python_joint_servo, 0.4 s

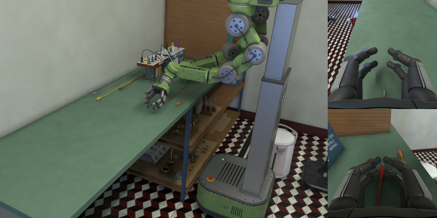R joints -31 -11 67 18 59 149 -31, 429 -221 44, -2 -94 -33, -100 3 -4, 3, tips 18 -10 147, 18 9 147, -18 10 147, -18 -14 148. L joints 7 -38 71 58 93 97 -36, 419 450 59, 6 85 -52, 100 -7 0, 22, tips 18 19 147, 18 -19 147, -18 -19 146, -18 19 147. Torso joints 690. Base. Camera -301 1691 742, 41 -80 -44, -88 -47 3
right.servo_j([-0.545, -0.193, 1.171, 0.313, 1.028, 2.600, -0.537])
right.gripper.move(0.003)
right.move_thumb(0.018, -0.010, 0.147)
right.move_index(0.018, 0.009, 0.147)
right.move_middle(-0.018, 0.010, 0.147)
right.move_ring(-0.018, -0.014, 0.148)
left.servo_j([0.121, -0.668, 1.246, 1.008, 1.619, 1.692, -0.625])
left.gripper.move(0.022)
left.move_thumb(0.018, 0.019, 0.147)
left.move_index(0.018, -0.019, 0.147)
left.move_middle(-0.018, -0.019, 0.146)
left.move_ring(-0.018, 0.019, 0.147)
torso.move(0.690)
base.move(0.000, 0.000, 0.000)

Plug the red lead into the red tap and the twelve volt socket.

right.servo_j([-0.503, -0.247, 1.303, 0.375, 1.062, 2.713, -0.526])
right.move_index(0.018, 0.010, 0.146)
right.move_middle(-0.018, 0.001, 0.143)
right.move_ring(-0.018, -0.005, 0.145)
left.servo_j([0.035, -0.656, 1.241, 0.981, 1.517, 1.790, -0.597])
left.move_thumb(0.018, 0.019, 0.146)
left.move_ring(-0.018, 0.019, 0.146)
